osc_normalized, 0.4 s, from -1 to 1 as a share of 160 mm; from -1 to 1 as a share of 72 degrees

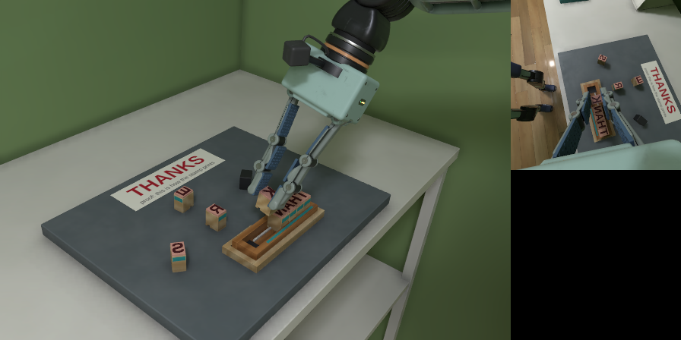R 567 -32 115, 1 49 -87, 94 29 18, 23. Camera 122 300 493, 70 -48 -54, -54 -84 6

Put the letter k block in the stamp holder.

[-0.016, -0.008, -0.007, -0.001, -0.005, 0.017, 1.00]
